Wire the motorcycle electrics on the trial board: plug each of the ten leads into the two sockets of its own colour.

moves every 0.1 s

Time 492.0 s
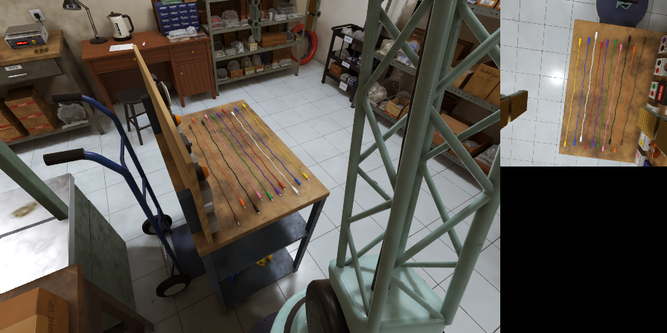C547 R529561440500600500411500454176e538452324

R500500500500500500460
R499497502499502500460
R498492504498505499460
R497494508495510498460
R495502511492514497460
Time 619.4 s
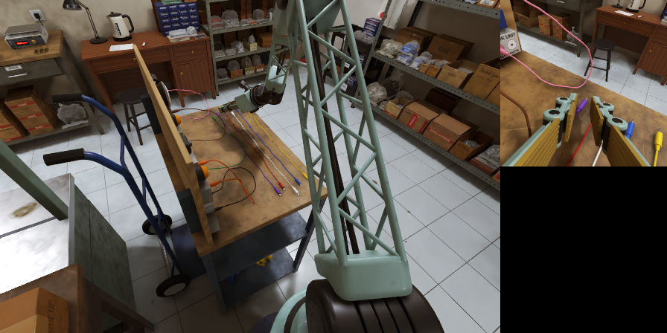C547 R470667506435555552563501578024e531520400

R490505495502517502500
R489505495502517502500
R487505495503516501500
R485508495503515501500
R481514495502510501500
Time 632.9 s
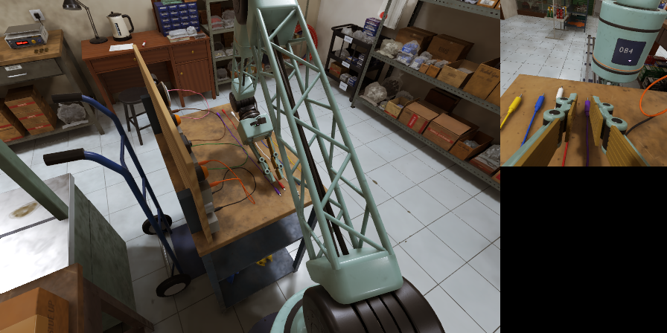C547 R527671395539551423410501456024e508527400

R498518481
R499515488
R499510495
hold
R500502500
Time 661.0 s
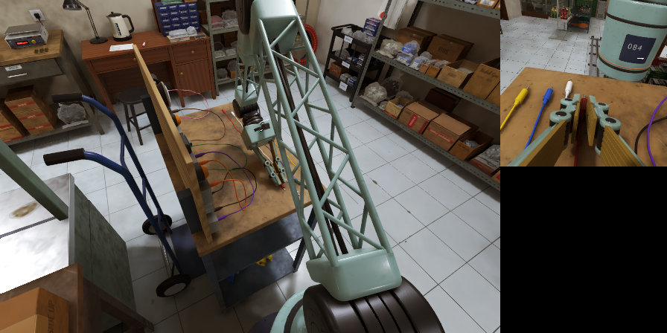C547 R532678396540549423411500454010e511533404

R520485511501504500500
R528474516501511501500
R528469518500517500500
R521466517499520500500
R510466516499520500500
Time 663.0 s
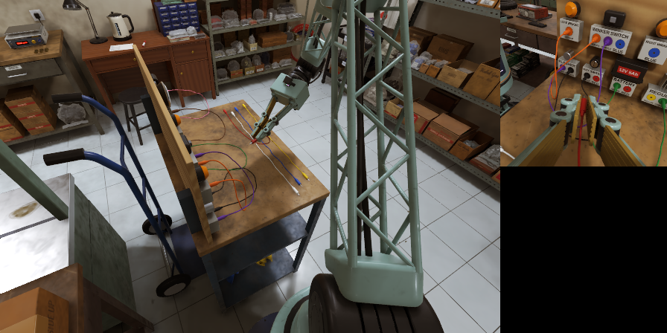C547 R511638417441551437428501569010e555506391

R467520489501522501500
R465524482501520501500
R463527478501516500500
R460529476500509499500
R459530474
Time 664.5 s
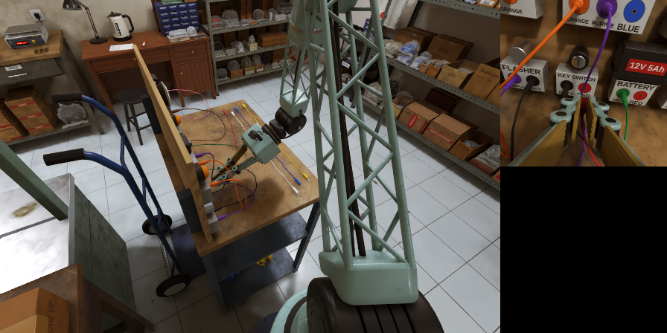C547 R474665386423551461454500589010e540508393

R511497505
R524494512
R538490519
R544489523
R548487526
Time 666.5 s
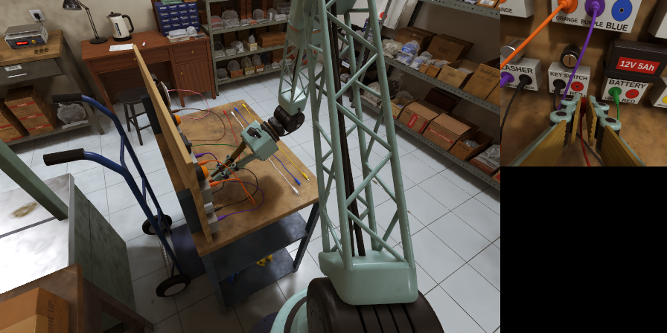C547 R473665389423550462455499589010e540508393

R503500489
hold
hold
hold
R497500498
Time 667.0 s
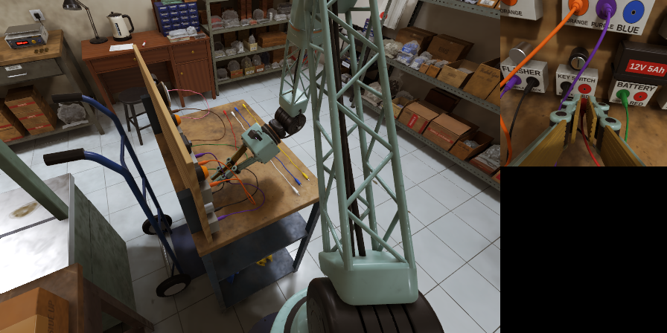C547 R474665386423550460454500589010e540508393

R493500496
R491500495
R492500496
R494500497
R494500497
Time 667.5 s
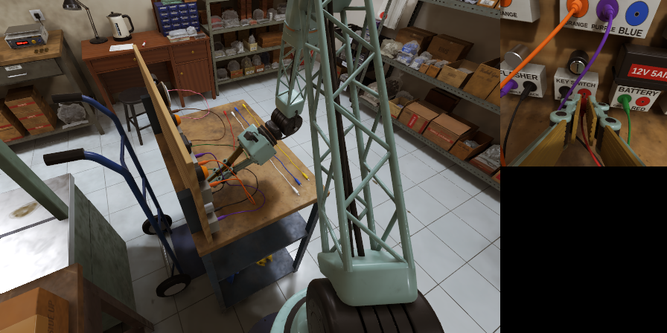C547 R470665384423550460454500589010e537507392

R495500497
R495500498
R496500498
R495500498
R496500498500501501500
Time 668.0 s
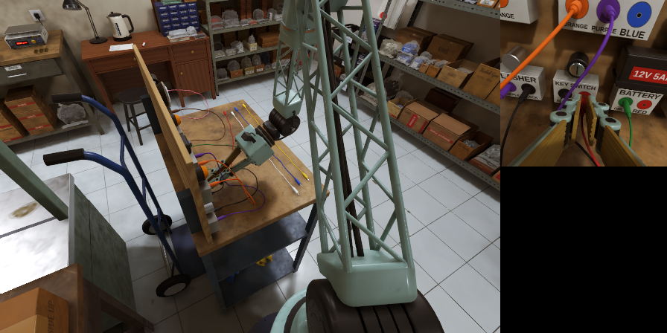C547 R468665383424551460454500589010e535507392

hold
hold
hold
R495500498
R492500497
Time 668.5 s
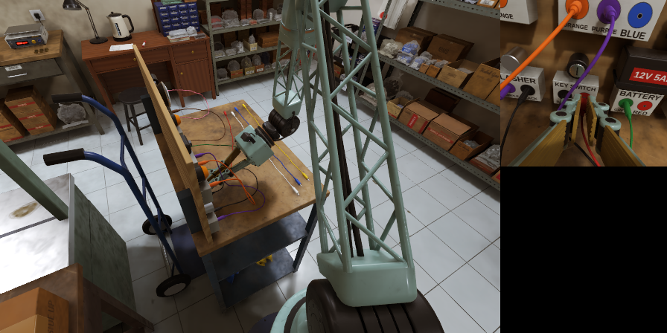C547 R468665382423550461454500589010e534507392

R490501496499500501500
R489501495499500502500
R490501495
hold
hold
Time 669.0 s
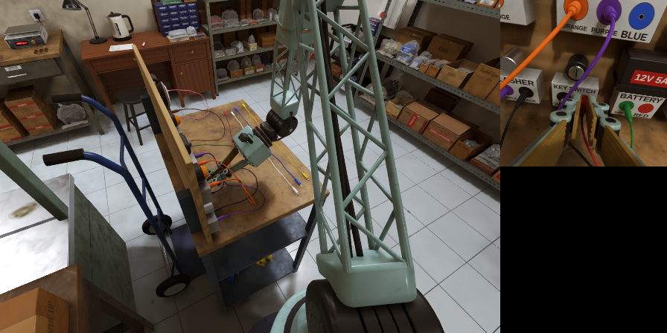C547 R466665382423551460454500589010e533507392

R496500498
R498500499
R500500500500500501500
R501500501
hold
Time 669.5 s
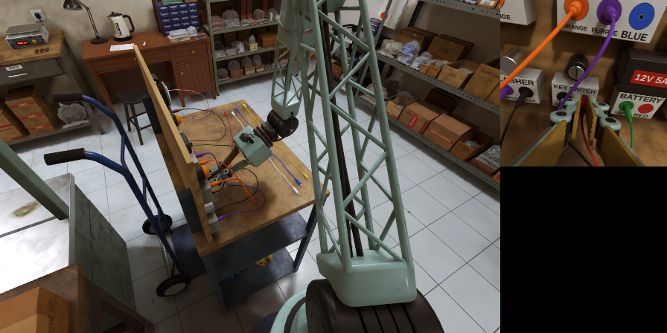C547 R467665382423550460454500589010e534507392

hold
R500499500500501500514
hold
R501499501500500500500
hold
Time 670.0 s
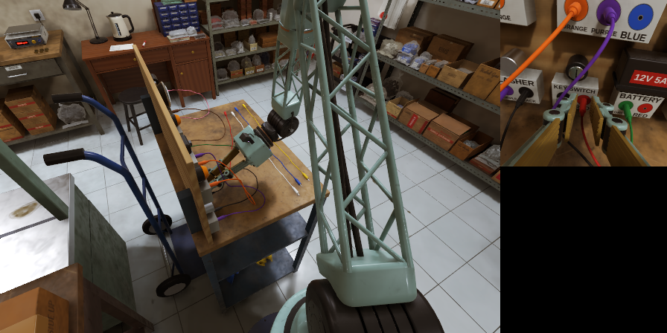C547 R467665382423550461455500589024e534507392

R506497503
R515490507
R527482514
R537476519
R543473522
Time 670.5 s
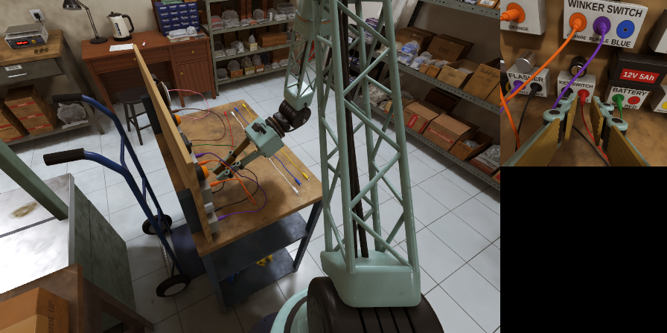C547 R479657389423550461455500589024e542502389

R544472523
R543471524
R543471524
R542471526
R540471528
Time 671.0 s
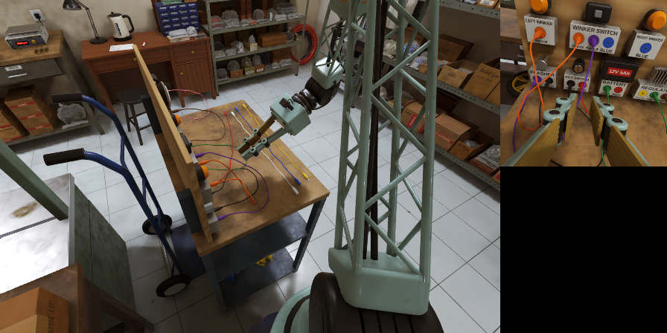C547 R499644400423551461455500589024e559494382

R533474535
R523480544
R511490552
R502499556
R495507557500502500500
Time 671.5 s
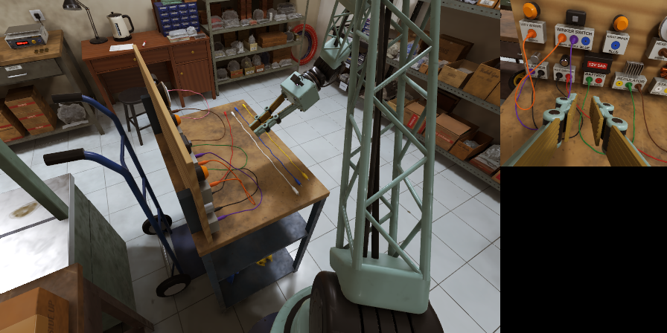C547 R510635426424551460454501589024e564499385

R493511558501505499500
R493512557502509498500
R494513557503512497500
R494514558504514496500
R493515558504516495500
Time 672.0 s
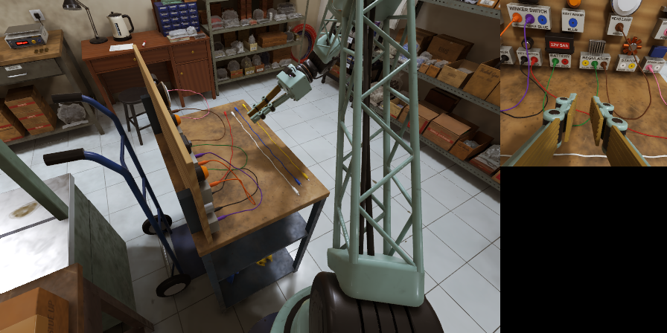C547 R508641452423556470464502593024e562511394

R493515558504517494500
R493516558504518494500
R493517558503517493500
R492518557503517493500
R492520556503516493500
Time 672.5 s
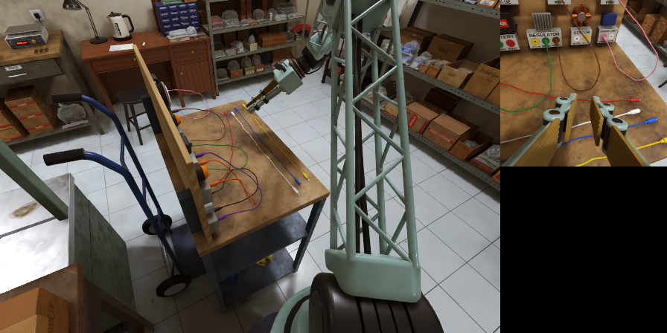C547 R505650484425566492492502600024e559519399

R493521555503515494500
R494522551503514495500
R493522543502511496500
R495518533502508498500
R496515524
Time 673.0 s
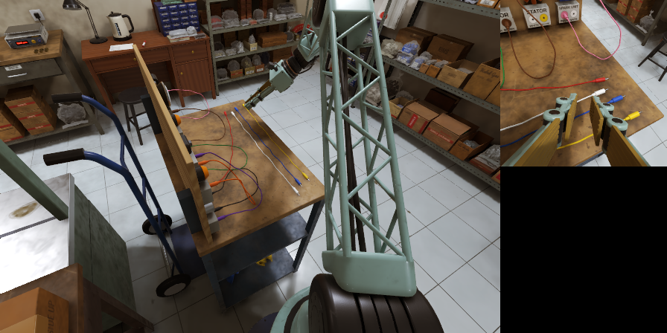C547 R503660506429571504507502600024e555531406

R498510514
R498505507
hold
hold
hold
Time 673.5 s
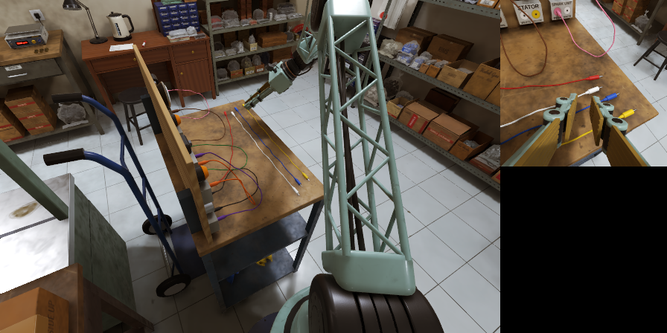C547 R503661508429570506509500600024e555534407

R495501500501505500500
R490502501501509502500
R487502500501513503500
R487504500501515504500
R487503499501516504500
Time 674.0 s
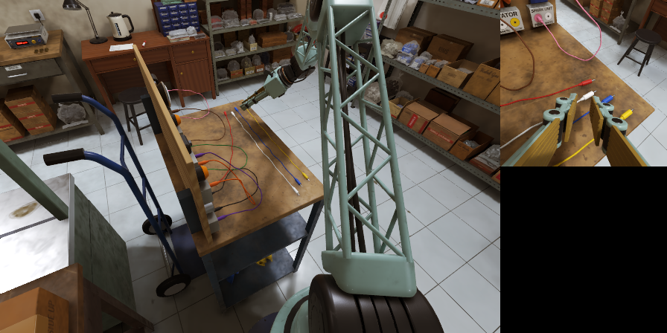C547 R497663508428567521528500596024e553528405

R487503500502516504500
R488503500502516503500
R489504500502517503500
R489504500502517503500
R488505499502516503500
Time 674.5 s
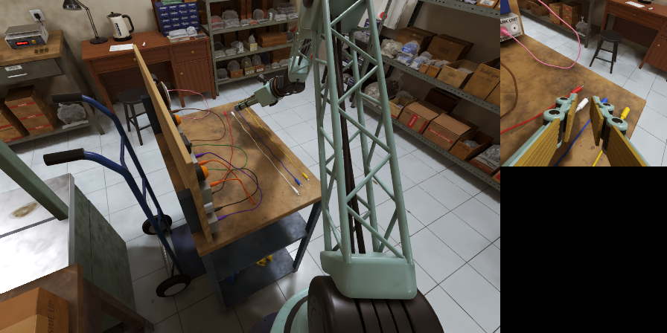C547 R491665508434561544555500584024e547520401

R487505499502516503500
R488504500503516503500
R487504501503516503500
R487505501503516503500
R486505501503517503500
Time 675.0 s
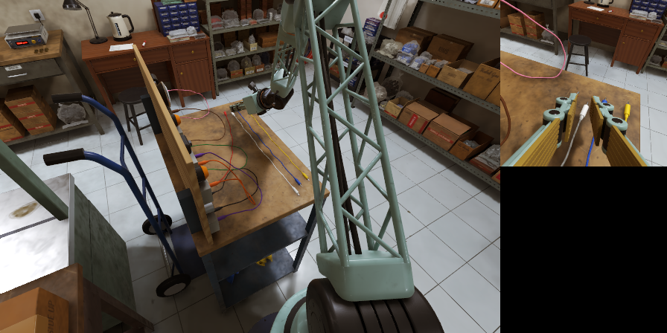C547 R485667508445554563576500565024e536517399

R485506502504517502500
R482509504504516501500
R479511505503513501500
R477515507502509501500
R477518509
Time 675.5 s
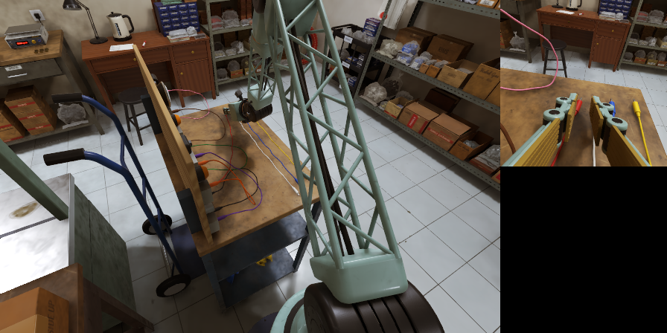C547 R475673511459550576588500548024e520521399

R483519507
R490513504
R497506502
hold
hold
R500502501500500500490
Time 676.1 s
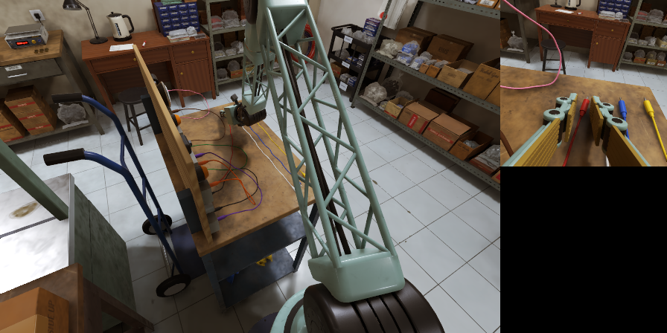C547 R471677512459550577588500547024e515527402

R500502501500500500490
R499502501500499500490
hold
R500502501499500499486
hold
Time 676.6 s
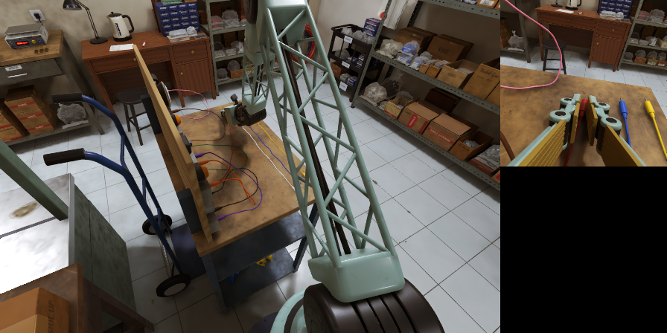C547 R471678512459550576588500547011e515527402

hold
hold
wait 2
R506490502
R512477504500499500500
R519462500500494500500
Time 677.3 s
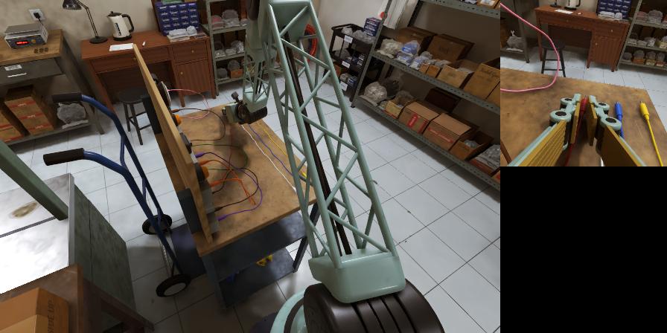C547 R473673513459550577588499547011e517524400

R522456493499489500500
R524459478499486501500
R523466465499484501500
R523476455500483501500
R522483450500481501500
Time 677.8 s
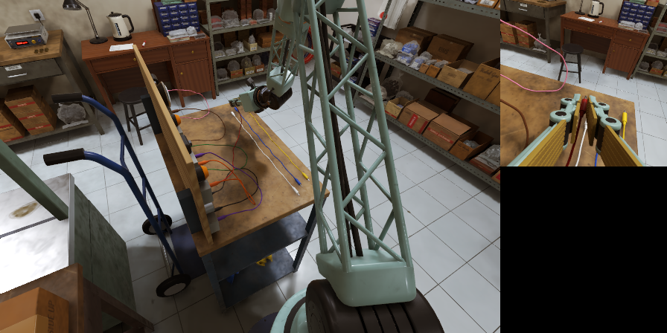C547 R485655500445550567576498564011e535507392

R522487448499480501500
R522489447498479501500
R523490447498478501500
R523491447498477501500
R522493447498477501500
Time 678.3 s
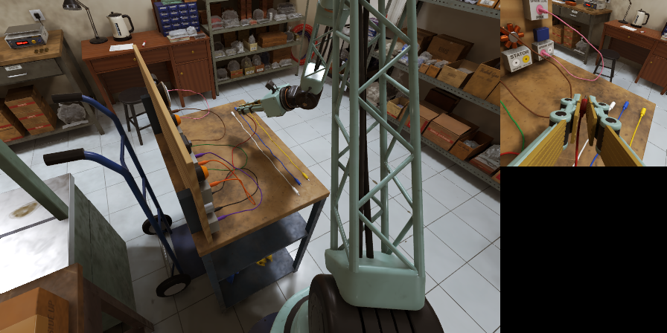C547 R495649476428550548555498584011e554499386

R522494447498477501500
R521496448498477501500
R521497448498477501500
R517502447498477501500
R510506447499478500500
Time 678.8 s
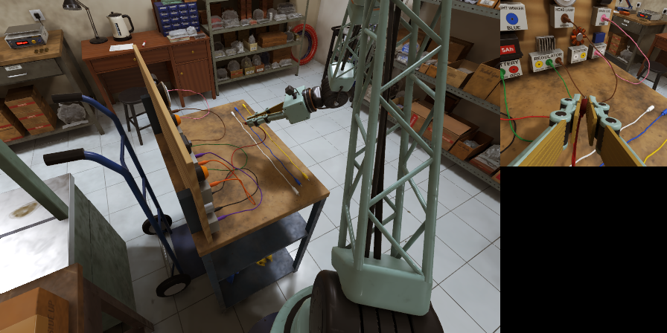C547 R507647447415550517518499598011e568498383

R490512453499478500500
R470515460498478500500
R456517468498479499500
R451516472499480500500
R450515474500482500500
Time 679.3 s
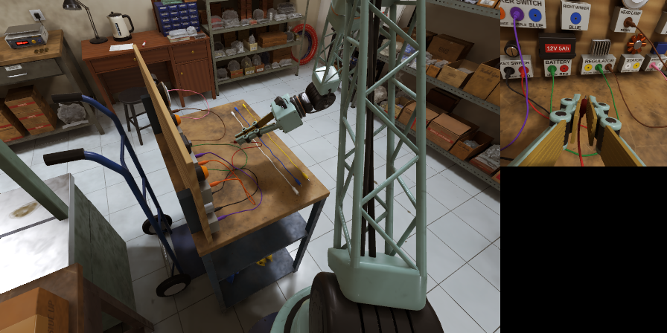C547 R492654428415550486483499599011e558504390

R450516476499483500500
R451516477500485500500
R453517478500487500500
R459516480500490501500
R466514484500493501500
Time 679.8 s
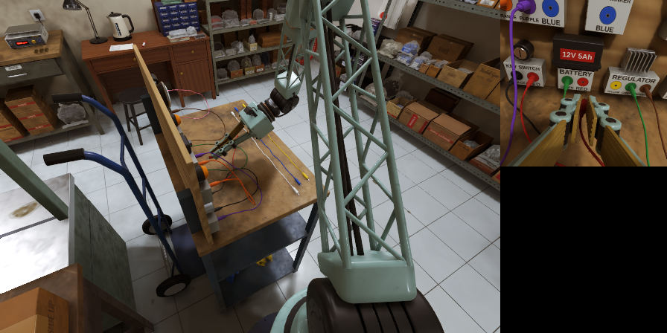C547 R468662416422551464458500591011e537513396

R476510488500496501500
R483507492
R492503496
hold
hold
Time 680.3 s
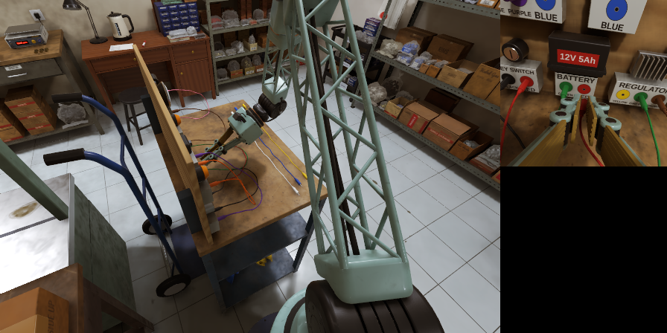C547 R460665412423550461455500589011e530515397

hold
R497500498500495500500
R493500497500490500500
R491500496
R492500496
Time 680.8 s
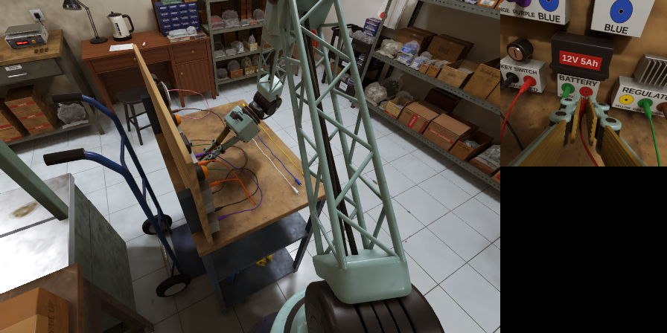C547 R458665411427550454446500584011e526517398

R493500496500500500500
R494500497
R496500498
R496500498
R496500498500500501500
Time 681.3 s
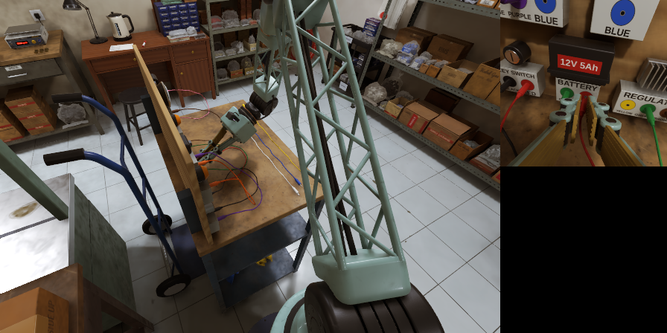C547 R455665410427550454446500584011e524517397

R496500498
hold
hold
hold
R496500498
